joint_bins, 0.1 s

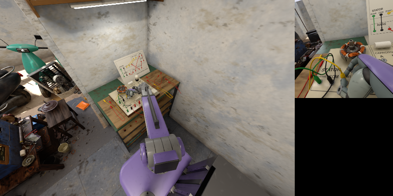R joints 33 77 78 53 -67 -21, 625 -158 929, 3 73 -68, 98 -17 -14, 0, tips 18 38 103, 19 58 104, 7 33 70, -8 28 64, -17 31 56. Torso joints 697. Base. Head -42 50. Camera 13 118 1673, 48 -43 -76, -67 -74 0

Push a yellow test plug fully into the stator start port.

128 129 128 128 128 128 0 128 128 128 128 128 128 128 128 128 128 128 128 128 128 128 128 128 128 128 128 128
